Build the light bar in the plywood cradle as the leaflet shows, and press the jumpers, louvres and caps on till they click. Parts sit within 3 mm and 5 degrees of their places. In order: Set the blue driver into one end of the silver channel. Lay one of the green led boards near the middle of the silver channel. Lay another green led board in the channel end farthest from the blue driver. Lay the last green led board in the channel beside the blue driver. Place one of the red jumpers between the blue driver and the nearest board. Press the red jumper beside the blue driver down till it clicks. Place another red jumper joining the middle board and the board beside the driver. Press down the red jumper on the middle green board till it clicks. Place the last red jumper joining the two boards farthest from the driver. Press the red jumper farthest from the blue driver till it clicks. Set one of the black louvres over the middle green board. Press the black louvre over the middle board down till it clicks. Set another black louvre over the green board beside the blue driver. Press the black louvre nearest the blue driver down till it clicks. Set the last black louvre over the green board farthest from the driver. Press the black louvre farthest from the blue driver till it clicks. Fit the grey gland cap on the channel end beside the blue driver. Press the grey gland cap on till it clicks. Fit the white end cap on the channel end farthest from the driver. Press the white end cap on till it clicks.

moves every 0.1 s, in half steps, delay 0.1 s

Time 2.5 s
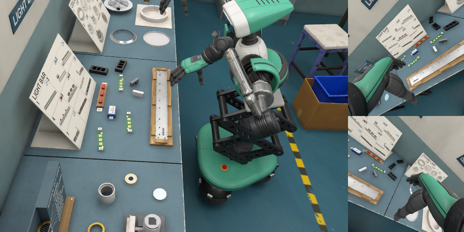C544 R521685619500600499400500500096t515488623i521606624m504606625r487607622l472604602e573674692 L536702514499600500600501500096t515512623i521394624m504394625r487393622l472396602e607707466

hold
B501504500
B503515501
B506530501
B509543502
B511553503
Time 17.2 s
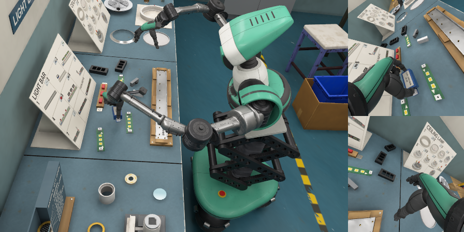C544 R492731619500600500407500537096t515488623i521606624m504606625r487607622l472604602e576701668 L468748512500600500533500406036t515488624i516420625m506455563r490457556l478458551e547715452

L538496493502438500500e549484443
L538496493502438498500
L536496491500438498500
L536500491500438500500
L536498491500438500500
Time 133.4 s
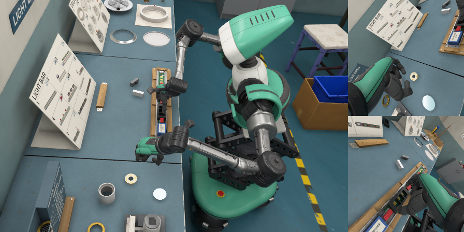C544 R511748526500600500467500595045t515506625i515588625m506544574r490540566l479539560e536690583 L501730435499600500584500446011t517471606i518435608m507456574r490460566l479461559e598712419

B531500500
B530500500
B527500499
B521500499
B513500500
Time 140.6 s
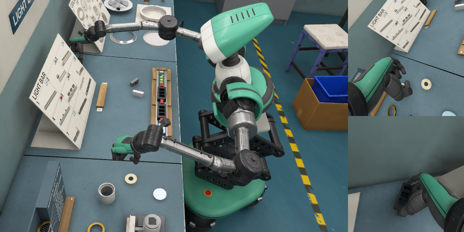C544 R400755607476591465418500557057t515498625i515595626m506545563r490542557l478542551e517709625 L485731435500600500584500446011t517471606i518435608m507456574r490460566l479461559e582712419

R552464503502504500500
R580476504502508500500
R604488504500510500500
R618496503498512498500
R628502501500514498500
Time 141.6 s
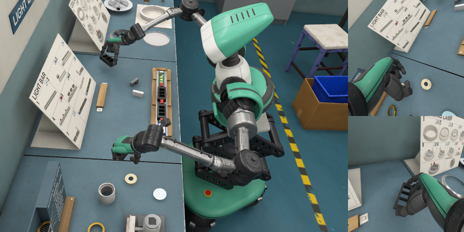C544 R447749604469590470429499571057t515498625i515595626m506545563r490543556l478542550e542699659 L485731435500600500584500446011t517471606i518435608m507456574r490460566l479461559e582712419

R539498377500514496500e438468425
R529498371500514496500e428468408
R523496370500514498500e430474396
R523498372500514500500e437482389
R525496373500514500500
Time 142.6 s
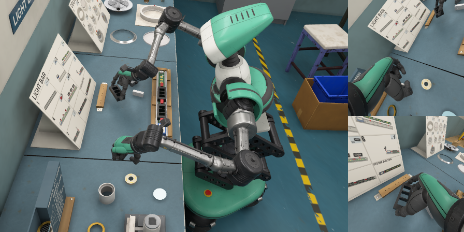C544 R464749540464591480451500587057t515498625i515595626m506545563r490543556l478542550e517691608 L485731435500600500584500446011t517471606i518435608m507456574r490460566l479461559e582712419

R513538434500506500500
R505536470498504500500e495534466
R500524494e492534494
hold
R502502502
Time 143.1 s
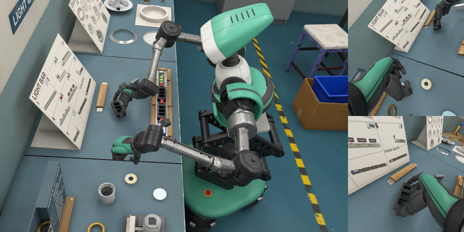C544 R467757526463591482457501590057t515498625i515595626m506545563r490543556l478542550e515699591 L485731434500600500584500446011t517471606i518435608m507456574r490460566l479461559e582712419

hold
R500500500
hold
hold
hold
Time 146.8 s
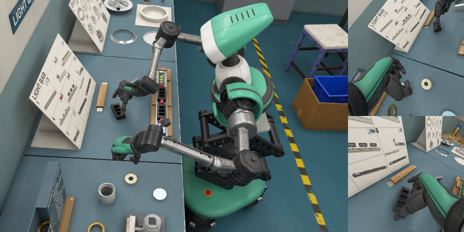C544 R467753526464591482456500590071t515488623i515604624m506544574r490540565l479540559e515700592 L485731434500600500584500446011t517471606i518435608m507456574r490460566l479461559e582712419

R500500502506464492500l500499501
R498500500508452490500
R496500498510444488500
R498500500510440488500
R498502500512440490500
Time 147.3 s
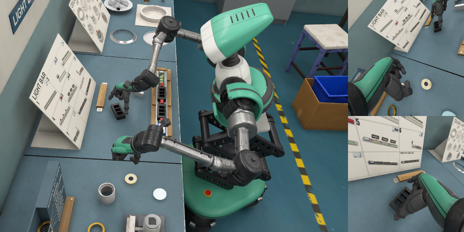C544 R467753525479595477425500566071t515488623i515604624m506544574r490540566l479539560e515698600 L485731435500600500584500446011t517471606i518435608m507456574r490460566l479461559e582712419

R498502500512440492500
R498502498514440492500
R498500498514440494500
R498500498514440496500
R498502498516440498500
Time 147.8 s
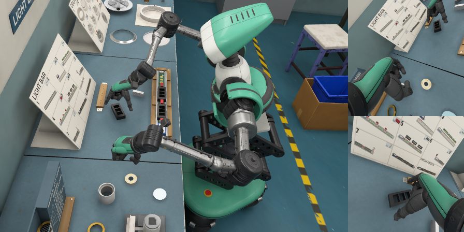C544 R467754525497599483402500518071t515488623i515604624m506544574r490540566l479539560e515697610 L485731434500600500584500446011t517471606i518435608m507456574r490460566l479461559e582712419

R500502498516440500500
R500502498514442502500
R500502500512448504500
R500502500512458504500
R502500500508470502500
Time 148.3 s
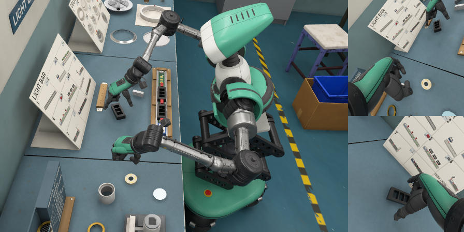C544 R466755525500600498406500465071t515488623i515604624m506544574r490540566l479539560e516698616 L485731435500600500584500446011t517471606i518435608m507456574r490460566l479461559e582712419

R502500498504482500500
hold
R500500500500498500500t499502501i500497501
Rt499507501i500492501
Rt500512501i500488501
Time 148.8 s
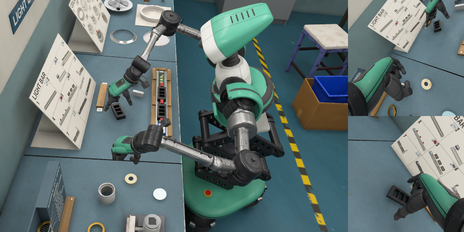C544 R467755525500600500410500457069t515489623i515602625m506544574r490540566l479539560e516699617 L485731435500600500584500446011t517471606i518435608m507456574r490460566l479461559e582712419

Rt500513501i500490500
Ri500494499
Ri500493499
Rt500503498i500491500
Rt500508499i500496500
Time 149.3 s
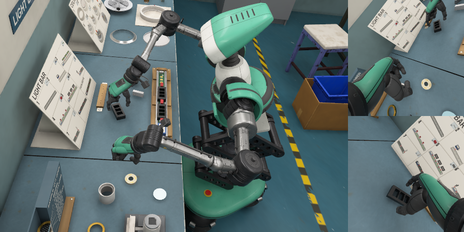C544 R467755525500600500410500457046t515504625i515586625m506544574r490540566l479539560e516699617 L485731435500600500584500446011t517471606i518435608m507456574r490460566l479461559e582712419

Rt500501500
Rt500504500i500494499r500500499l500500499
Rt500501500i500498500r500501500
Rt500503500i500499500
Rt500501500i500499500r500500501l501500500
Rt501507500i501492500m500500499r500500499l501500499
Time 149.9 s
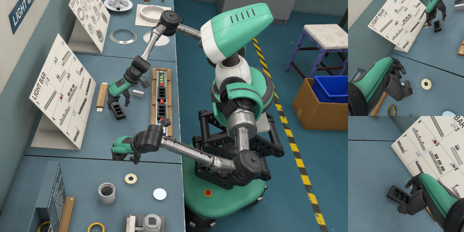C544 R467755525500600500410500457037t515510625i515581625m506544574r490541566l479539559e516699617 L485731435500600500584500446011t517471606i518435608m507456574r490460566l479461559e582712419

Rt500501500i500501500m500500501r500499500l500500501
Rt500501500i500503500
Rm500500501r500500501l500500501
R500500500
R500510500
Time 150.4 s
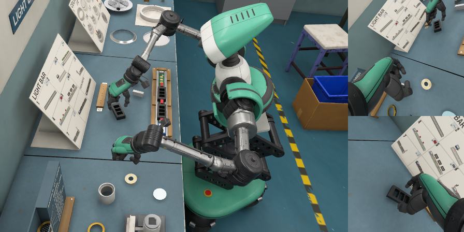C544 R467755525500600500410500457035t515512625i515581625m506544574r490540566l479539560e516699617 L485731435500600500584500446011t517471606i518435608m507456574r490460566l479461559e582712419

R502520502t500503500i500497500
R502524502500502502500t500505500i500495500
R502522502t500505500i500495500
R502516500t500505500i500495500
Rt500504500i500495500
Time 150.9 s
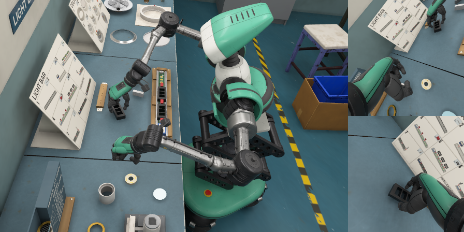C544 R467760526499600500409499458028t515517625i515576625m506544574r490540566l479539560e516701617 L485731435500600500584500446011t517471606i518435608m507456574r490460566l479461559e582712419

R500502500t500504500i500495500
R500502500t500504500i500495500
R500504500t500501500i500499500
Rt500507499i501493499m500500499r500500499l500500499
R500494502t501514497i502487497m500500497r500500497l501500497
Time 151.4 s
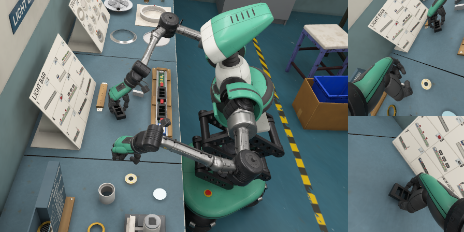C544 R467761525500600500409500458023t515520625i515572626m506544574r490540566l479539560e515701617 L485731435500600500584500446011t517471606i518435608m507456574r490460566l479461559e582712419

R500482502t501517496i502483496
R500470500m500500497r500500497l501501497
R502466500t501518496i502482496m500500497r500500497l501500497
R502476500t501517496m500500497r500500497
Rm500500497r500500497l500500498
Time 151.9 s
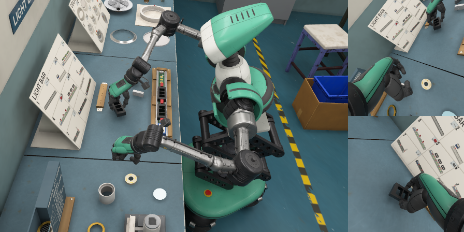C544 R467755526499600500409499458021t515522624i516571626m507544570r490540562l479539555e516699617 L485731434500600500584500446011t517471606i518435608m507456574r490460566l479461559e582712419

R500498500
Rm500500497r500501497l500500498
R500496500
R500488500m500500497l500501498
R500478500t502517496i501482495m500500497r499501498
R500472500
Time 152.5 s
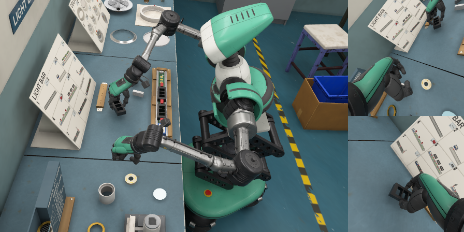C544 R467754526500600500409500458021t515522624i516571626m507544565r491541558l479539552e516699617 L485731435500600500584500446011t517471606i518435608m507456574r490460566l479461559e582712419

R500474502
R502484500m500501499r500502499l500501499
hold
R500498500
hold
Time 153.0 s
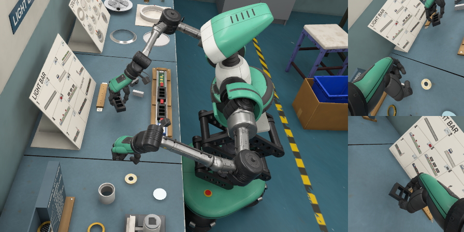C544 R467749526500600500409500458021t516521624i514571625m507545562r490543556l478541551e517697617 L485731434500600500584500446011t517471606i518435608m507456574r490460566l479461559e582712419

B499500500
B491500500
B476500500
B460500500
Rt500518496l500501500 B450500501
R510492500 B449500501
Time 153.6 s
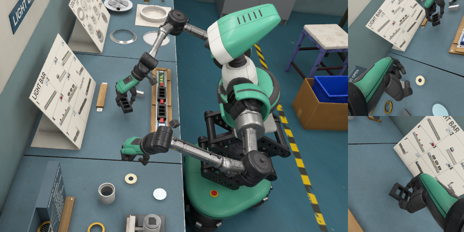C544 R478750526500600500409500458021t516521624i514571625m507545562r490543556l478541551e525697618 L496731435500600500584500446011t517471606i518435608m507456574r490460566l479461559e591712419

B456500500
B471500500
hold
hold
hold
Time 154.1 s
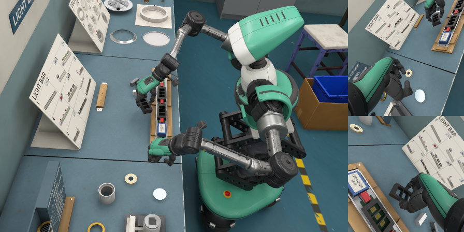C544 R495749526499600500409499458021t515521624i514571625m507545562r490543556l478542551e544697618 L514730435499600500584501446011t517471606i518435608m507456574r490460566l479461559e610712419

hold
hold
hold
hold
hold
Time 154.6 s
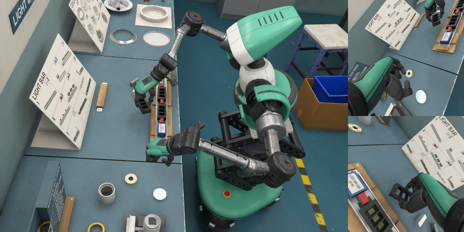C544 R494749526499600500409499457021t515521624i514571625m507545562r490543556l478542551e544697618 L513730435500600500584500446011t517471606i518435608m507456574r490460566l479461559e610712419

hold
hold
R502498504
R508496518500504500500
R513492538500508500500
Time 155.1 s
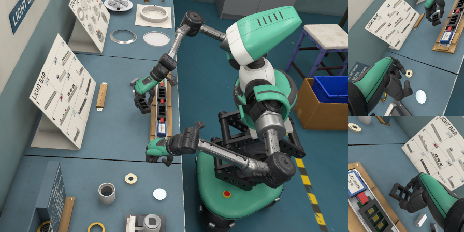C544 R494749526500600500409499458021t515521624i514571625m507545562r490543556l478542551e544697618 L512731435500600500584500446011t517471606i518435608m507456574r490460566l479461559e610712419

R522492569500512500500
R532494595502518500500
R537496611502524500500
R537498617502526500500
R539500617502524500500t499518496
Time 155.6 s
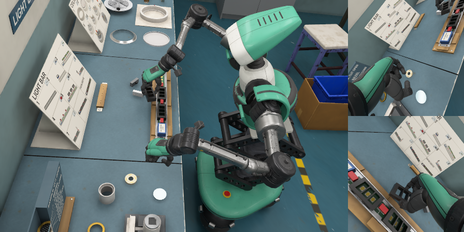C544 R501748548499600500404499472021t515521624i514571625m507545562r490543556l478542551e550695634 L512731435500600500584500446011t517471606i518435608m507456574r490460566l479461559e610712419

R539500617502524500500e564500588
R539500617502526500500
R537502615502524498500
R534506601502520498500
R528510581502516498500t502517496i503482495
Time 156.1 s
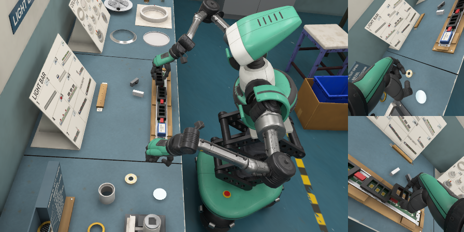C544 R511748578498600501400498494021t513522624i514571625m507545562r490543556l478542551e567698657 L512731435500600500584500446011t517471606i518435608m507456574r490460566l479461559e610712419

R517514550502510500500
R507516524
hold
R500502502502500498500
R500500500
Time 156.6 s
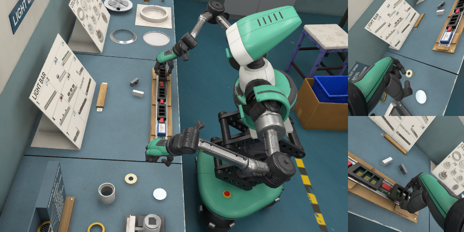C544 R514751587498600502400498500022t513521624i515570625m507545562r490543556l478542551e576702665 L512731435500600500584500446011t517471606i518435608m507456574r490460566l479461559e610712419

Rt503518496i503483496
hold
hold
R500500500498502500500
R498502502496504498500
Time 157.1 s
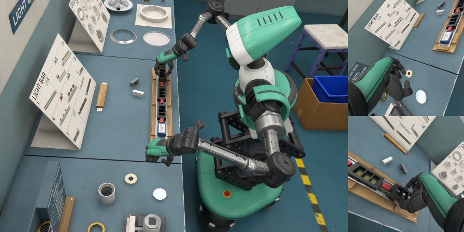C544 R514752587499600502400499500022t514521624i516570625m507545562r490543556l478542551e576702665 L512731435500600500584500446011t517471606i518435608m507456574r490460566l479461559e610712419

R498506502494504496500
R498508500
R500510500
R500510500
R502508500
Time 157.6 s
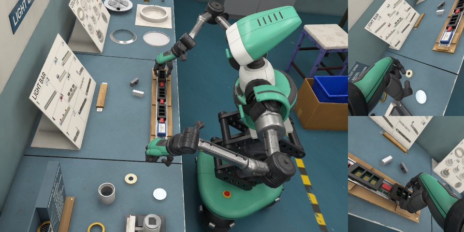C544 R514754587501600499400501502022t514521624i516570625m507545562r490543556l478542551e576703665 L512731435500600500584500446011t517471606i518435608m507456574r490460566l479461559e610712419

R502508500
R500510500t503518496
R500510500
R500508500
R502510500
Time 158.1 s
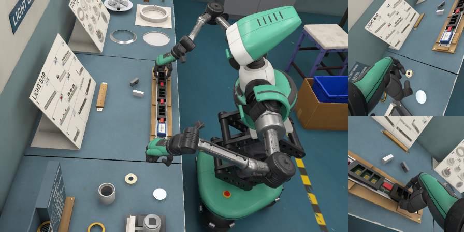C544 R514756587501600499400501502022t515521624i516570625m507545562r490543556l478542551e576704665 L512731435500600500584500446011t517471606i518435608m507456574r490460566l479461559e610712419

hold
R500500500
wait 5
Rt503518496i501484496
Rt501508499i500492499
R500502500t500499500i501500500
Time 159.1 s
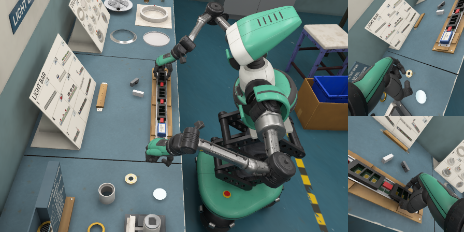C544 R514757588501600499400501502022t515521624i515570625m507545562r490543556l478542551e576704665 L512731435500600500584500446011t517471606i518435608m507456574r490460566l479461559e610712419

Ri501501500
R500500500t500499500i501502500
R500498500t500498500i500502500
R500492500t500497500i500503500
R500478500t500492500i499509500m500499505r500499502l500499501
R500466500500504500500t500489500i499512500m500498507r500498506l501497503
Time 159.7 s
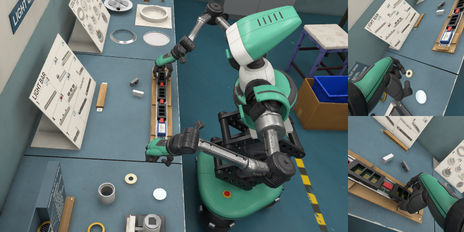C544 R514756587501600499400501502027t515518625i516574626m507545562r490543556l478542551e576704665 L512731435500600500584500446011t517471606i518435608m507456574r490460566l479461559e610712419

R500474500500524502500m500498508r500499504l501498506
R502490500500546500500m500500506r500497504l501499504
R502498500502562500500m500501505r500498504l500500502
R502500500502570500500l500500502e445474451
R500500500502574500500
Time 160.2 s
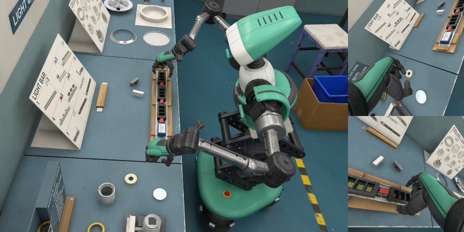C544 R514752588501600499405501530043t515507625i515586626m507543573r490539562l478540556e570701660 L512731435500600500584500446011t517471606i518435608m507456574r490460566l479461559e610712419

R500500500502574500500t500501500r500500502
R502502500502574500500r500501502l500500502e455466441
R502500500502572500500e468446437 Le502496500
R502498500502566500500e479440441
R502502500502556500500e485456452
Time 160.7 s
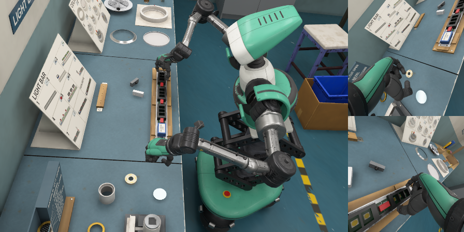C544 R514752588500600500444500583043t515507624i515586626m507544574r490540566l478540559e558692645 L512730435500600500584500446011t517471606i518435608m507456574r490460566l479461559e610711419

R498498502502534500500l501499501
R498496502500514500500
hold
R502500500
hold
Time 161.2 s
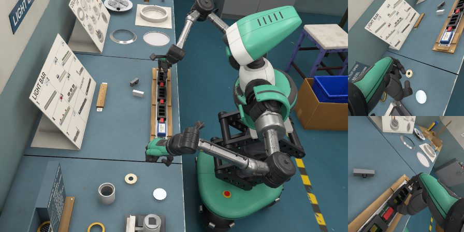C544 R514752588500600500469500595043t515507624i515586626m507544574r490540566l479539560e556686639 L512731435500600500584500446011t517471606i518435608m507456574r490460566l479461559e610712419

hold
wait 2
R498506498e500492494
R498514498e500488490
R498516498e498492490
R500516500t501500500e498494490
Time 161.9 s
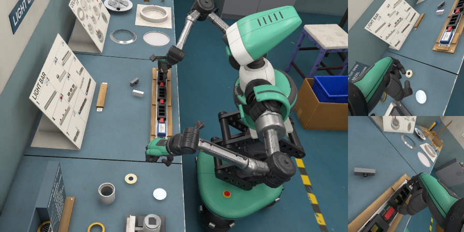C544 R514753587500600500468500595042t514507624i515586625m507544574r490540566l479539560e556684637 L512731435500600500584500446011t517471606i518435608m507456574r490460566l479461559e610712419

R500522500e498496494
R500530502i501500500e494506494
R500534502
R500538502t502499500
R500540502
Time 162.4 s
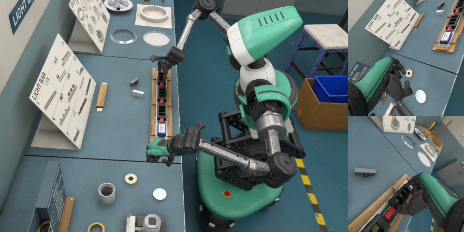C544 R514754587498600500468500595042t514508624i514587625m507544574r490540566l479539560e556683637 L513731435499600500584500446011t517471606i518435608m507456574r490460566l479461559e610712419

R500536502t503497501i502501501
R500524502t503496501
R498508502
R498492502t503495501
R498478500t503495500
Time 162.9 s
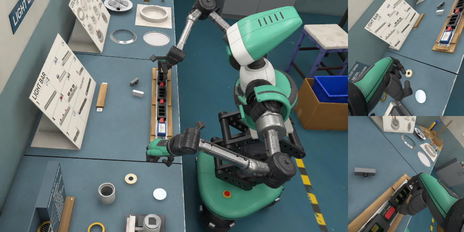C544 R514754587499600500468500595042t514508624i515587626m507544574r490540566l479539560e556683637 L513731435500600500584500446011t517471606i518435608m507456574r490460566l479461559e609712419

R500476500t500499500i500501500
Rt498501500
Rt498502500
Ri499500500
hold
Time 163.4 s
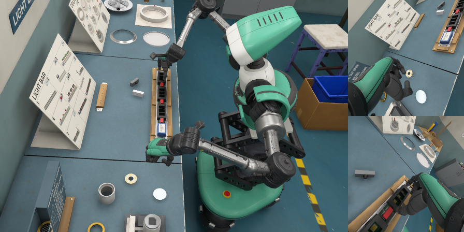C544 R514750587500600500468500595047t515504625i516588626m507544574r490540566l479539560e557682637 L513730435500600500584500446011t517471606i518435608m507456574r490460566l479461559e610712419

hold
R502490500
R502484500
R500486500
hold
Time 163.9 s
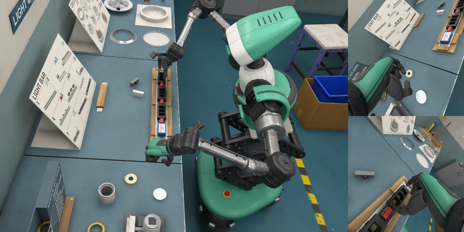C544 R514749587500600500468500595046t515505625i515588626m507544574r490540566l479539560e558682637 L512731435500600500584500446011t517471606i518435608m507456574r490460566l479461559e609712419

R500500500
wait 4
R500502502
hold
hold
hold
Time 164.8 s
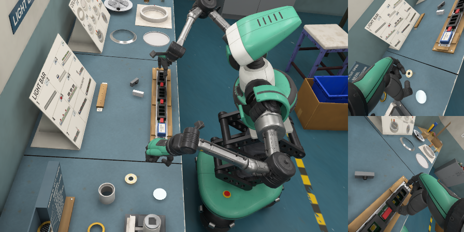C544 R514748588500600500468500595046t515505625i515588626m507544574r490540566l479539560e558682638 L512731435500600500584500446011t517471606i518435608m507456574r490460566l479461559e609712419

B502503500
B507513500
B515527499
B522540499
B527547499
B528550499
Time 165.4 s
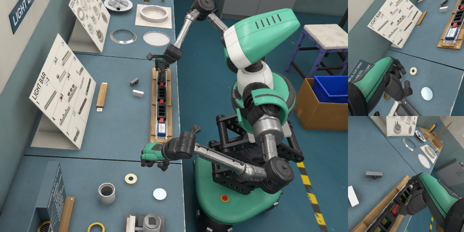C544 R509748579500600500468500595046t515505625i515588626m507544574r490540566l479539560e553682628 L507730426499600499584500446011t517471606i518435608m507456574r490460566l479461559e604712409

B526546498
B522539498
B515527499
B508513500
hold
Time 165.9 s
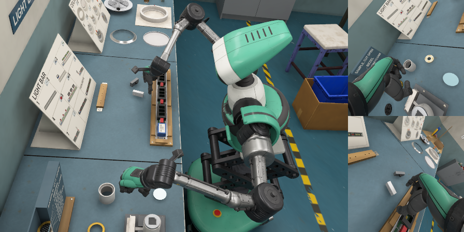C544 R496748556500600500469500595046t515505625i515588626m507544574r490540566l479539560e541682606 L494731403500600500584500446011t517471606i518435608m507456574r490460566l479461559e591712387

hold
hold
hold
hold
hold
